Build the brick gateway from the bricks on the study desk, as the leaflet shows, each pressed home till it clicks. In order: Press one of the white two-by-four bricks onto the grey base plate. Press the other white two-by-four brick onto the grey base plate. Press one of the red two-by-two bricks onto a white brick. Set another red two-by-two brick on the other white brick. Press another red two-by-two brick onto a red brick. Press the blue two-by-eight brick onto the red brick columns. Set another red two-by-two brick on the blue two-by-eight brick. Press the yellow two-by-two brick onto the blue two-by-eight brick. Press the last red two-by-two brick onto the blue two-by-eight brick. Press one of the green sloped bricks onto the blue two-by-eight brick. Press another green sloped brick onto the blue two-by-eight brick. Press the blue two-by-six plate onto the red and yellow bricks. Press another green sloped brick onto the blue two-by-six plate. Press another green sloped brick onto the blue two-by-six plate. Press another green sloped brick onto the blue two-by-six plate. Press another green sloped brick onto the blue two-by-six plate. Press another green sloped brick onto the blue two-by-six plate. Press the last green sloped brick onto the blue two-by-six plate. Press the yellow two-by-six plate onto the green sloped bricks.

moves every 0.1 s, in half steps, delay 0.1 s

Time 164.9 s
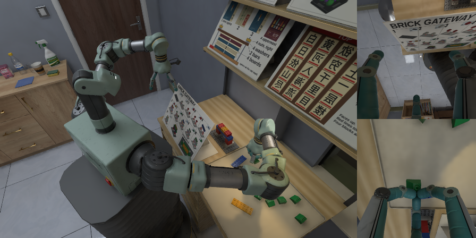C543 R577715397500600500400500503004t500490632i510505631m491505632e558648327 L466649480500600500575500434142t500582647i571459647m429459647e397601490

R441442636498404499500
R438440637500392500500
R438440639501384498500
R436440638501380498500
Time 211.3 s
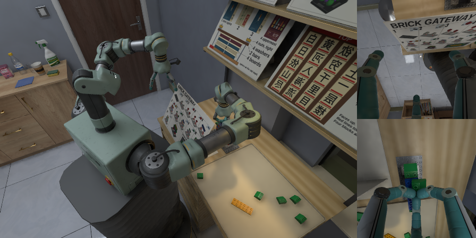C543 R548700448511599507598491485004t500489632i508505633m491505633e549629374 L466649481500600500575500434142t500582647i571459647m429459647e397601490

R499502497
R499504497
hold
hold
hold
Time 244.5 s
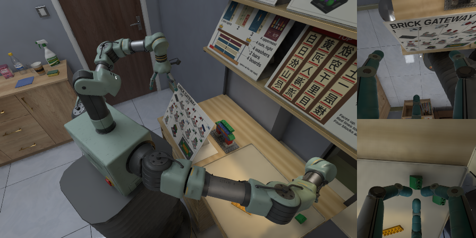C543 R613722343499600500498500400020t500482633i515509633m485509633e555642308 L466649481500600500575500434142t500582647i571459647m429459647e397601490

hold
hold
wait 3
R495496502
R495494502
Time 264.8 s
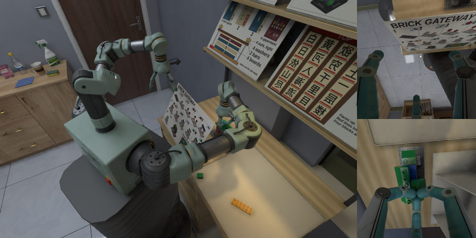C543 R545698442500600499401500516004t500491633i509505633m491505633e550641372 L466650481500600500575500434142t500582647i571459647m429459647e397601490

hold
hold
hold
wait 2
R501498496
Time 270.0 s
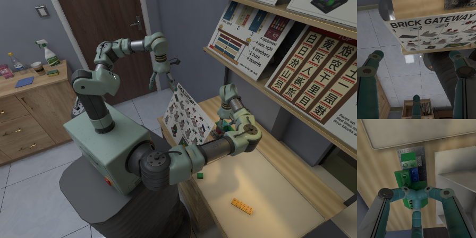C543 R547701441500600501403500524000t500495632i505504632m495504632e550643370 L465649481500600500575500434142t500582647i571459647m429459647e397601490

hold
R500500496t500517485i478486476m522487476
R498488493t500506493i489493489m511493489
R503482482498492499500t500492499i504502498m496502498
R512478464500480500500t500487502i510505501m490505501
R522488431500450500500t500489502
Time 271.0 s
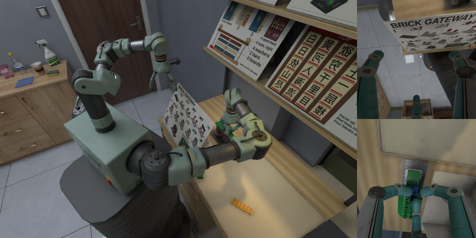C543 R552700428500600500401500487019t500482633i515508632m485508633e555640357 L466649481500600500575500434142t500582647i571459647m429459647e397601490

R536520396500368500500
R529518402500368500500
R523518406500368500500
R515518407500368500500
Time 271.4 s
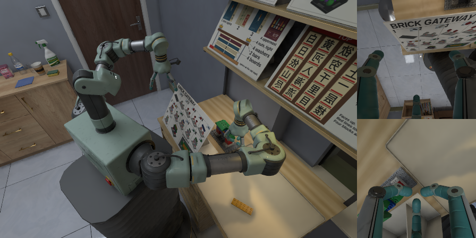C543 R558704411500600501434501425020t500482633i515509632m485509633e559637340 L466649481500600500575500434142t500582647i571459647m429459647e397601490

R503522409498366499500
R488522414498366499500
R473524419498368499500
R455524427500368500500
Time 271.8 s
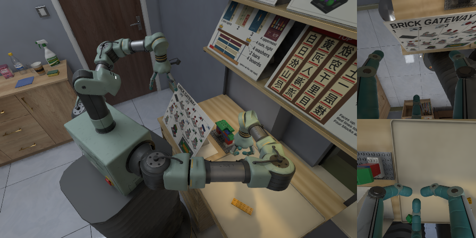C543 R560707397500600500503500400020t500482633i515509632m485509633e559635327 L466649481500600500575500434142t500582647i571459647m429459647e397601490

R443524437500370500500
R429522451499370502500
R418520462499370502500
R410520472500368500500
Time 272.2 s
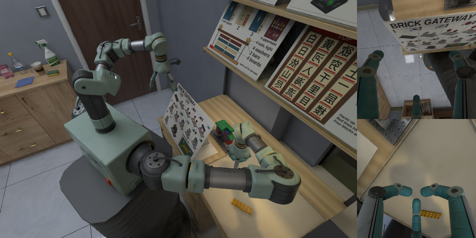C543 R552712386500600500569500428020t500482633i515509632m485509633e558634318 L466649481500600500575500434142t500582647i571459647m429459647e397601490

R405518478500368500500
R399518484500368500500
R394518487500368500500
R385520488500370500500
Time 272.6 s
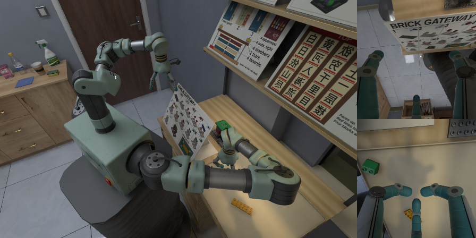C543 R538715382500600500600500493020t500482633i515509632m485509633e558634318 L466649481500600500575500434142t500582647i571459647m429459647e397601490

R378522487500374500500
R381520486499388502500
R394520487499408502500
R422526491499440502500
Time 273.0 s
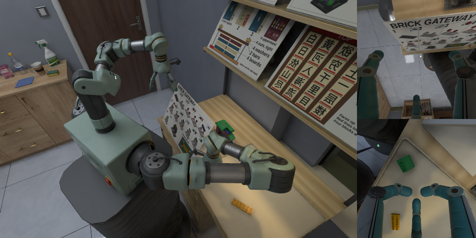C543 R519719380500600500580499560020t500482633i515509632m485509633e559635328 L466649481500600500575500434142t500582647i571459647m429459647e397601490

R451532494500468500500
R475526497
R489514496500496500500
hold
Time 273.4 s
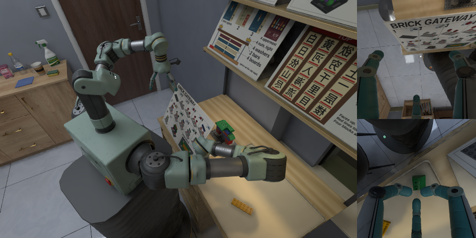C543 R509724379500600500561500579020t500482633i515509632m485509633e559639337 L466650481500600500575500434142t500582647i571459647m429459647e397601490

hold
hold
R498510499
R498520499
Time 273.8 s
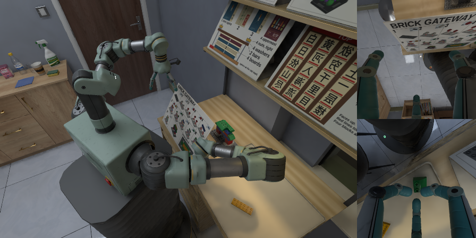C543 R509724379500600500561500579020t500482633i515509632m485509633e559640337 L466649481500600500575500434142t500582647i571459647m429459647e397601490

R498520499
hold
hold
hold
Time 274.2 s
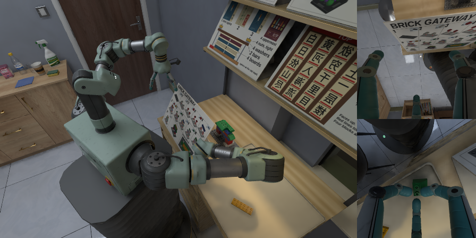C543 R509727379500600500561500579020t500482633i515509632m485509633e558642338 L466650481500600500575500434142t500582647i571459647m429459647e397601490

hold
hold
hold
R497498501
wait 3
Rt500505500i497498500m504498500
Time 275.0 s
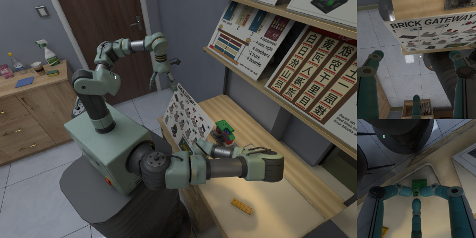C543 R509727379500600500561500579020t500482633i515509632m485509633e558642338 L466650481500600500575500434142t500582647i571459647m429459647e397601490

Ri496498500m504497500
Rt500505500i496498500m504497500
Rt500505500i496498500m505497500
Rt500505500i496498500m505498500
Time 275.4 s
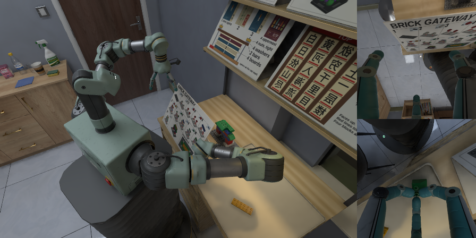C543 R509727379500600500561500579010t500487633i512507632m489506633e558642338 L466649481500600500575500434142t500582647i571459647m429459647e397601490

Rt500505500i496498500m505498500
Rt500500499i496497500m501500500
Rt500502498i498499498m503498497
Rt500503497i495497496m505496495
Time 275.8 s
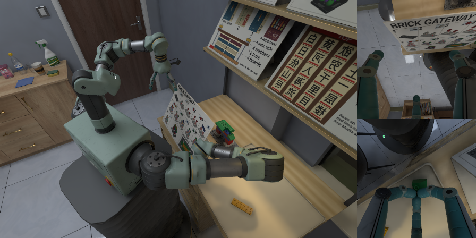C543 R509727379500600500561500579004t500490633i509505634m491505634e558642338 L466649481500600500575500434142t500582647i571459647m429459647e397601490

Ri496498496m505497496
Rt500504498
Ri495497496m506496496
R498496499t500505497m506496495
R498480499
R501462498
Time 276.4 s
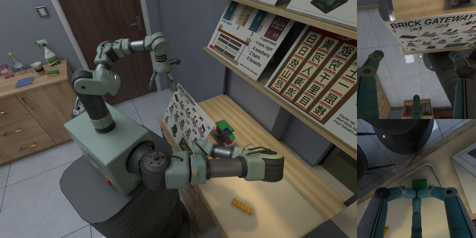C543 R509727379500600500561500579004t500490632i509505633m492505633e558642338 L466650481500600500575500434142t500582647i571459647m429459647e397601490

R515442499500508500500
R535432498500520500500
R573438500500554500500
R603450499500588500500
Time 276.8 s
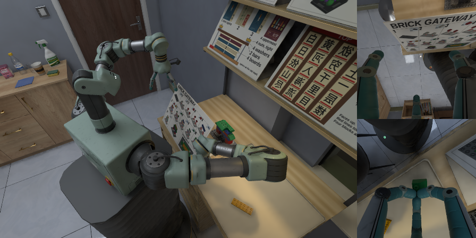C543 R511720379500600500564500577004t500490632i509505633m492505633e559636335 L466650481500600500575500434142t500582647i571459647m429459647e397601490

R619464497500614500500
R619470497500626500500
R610472498500630500500
R603474501501632498500i494497495m506495495e493494457
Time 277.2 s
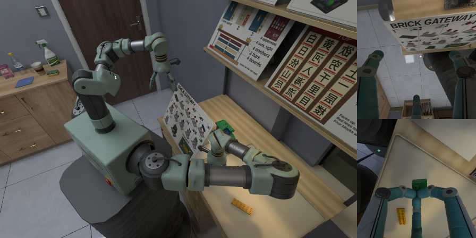C543 R528713379500600500595500532004t500491633i509505633m492505633e559633319 L466649481500600500575500434142t500582647i571459647m429459647e397601490

R595474505501632498500
R588474511499632497500
R583472519500632500500
R577472528500632500500
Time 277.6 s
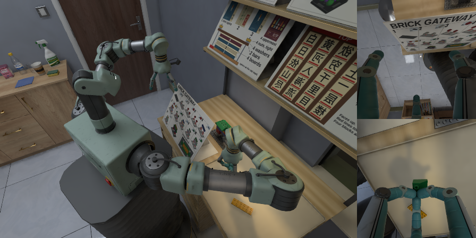C543 R545710380500600500592500460004t500490633i509505632m492505633e557632313 L466650481500600500575500434142t500582647i571459647m429459647e397601490

R568470539500630500500
R555470551501628498500
R539468565499628497500
R525470574499630497500
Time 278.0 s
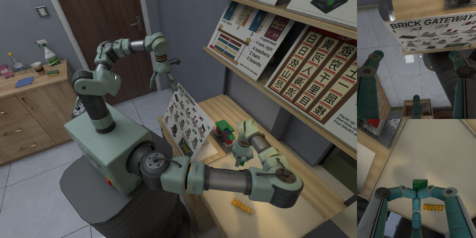C543 R557705386500600500541500409004t500490633i509505632m491505633e558633316 L466649481500600500575500434142t500582647i571459647m429459647e397601490

R509470581500630500500
R495472584500632500500
R483472588501632498500
R476474589501632498500
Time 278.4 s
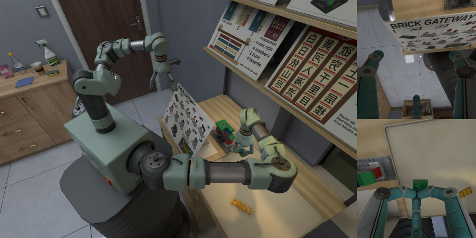C543 R560701398500600500470500405004t500490633i509505632m491505633e559634328 L466650481500600500575500434142t500582647i571459647m429459647e397601490

R469474595501630498500
R465474600501630498500
R460474609500630500500
R459474613500624500500
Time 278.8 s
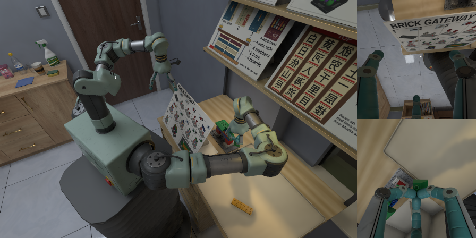C543 R556697413500600500414500449004t500490633i509505632m491505633e559636343 L466649481500600500575500434142t500582647i571459647m429459647e397601490

R461482605502600501500
R468494588503572499500
R478514558501542498500
R487528529t500504497i496496496m505497496
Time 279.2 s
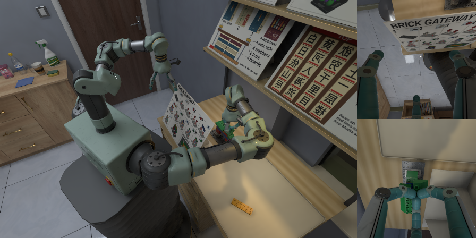C543 R550694431500600500400500507004t500490633i509506632m491505633e555638360 L466650481500600500575500434142t500582647i571459647m429459647e397601489

R494526510t500503498i497497497m504497497
hold
R498504499502500501500
hold
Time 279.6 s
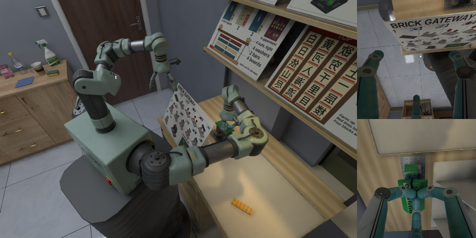C543 R549698435501600500401501516004t500490633i509505632m492505633e553641364 L466649481500600500575500434142t500582647i571459647m429459647e397601490

hold
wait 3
R500498496
hold
hold
